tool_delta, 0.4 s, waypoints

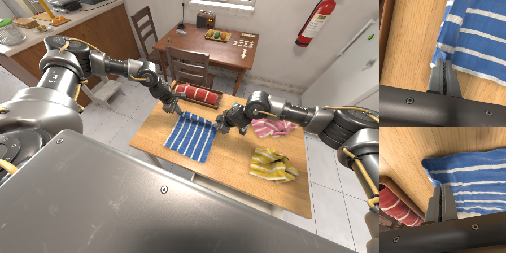R 150 589 384, -25 89 38, -40 26 -88, 2. L -64 583 481, 36 92 14, -29 25 -93, 2. Base. Camera 1519, 0 84 54, 100 0 0

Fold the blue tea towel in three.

R505530512508501499498 L493530513508503506498 B500500500
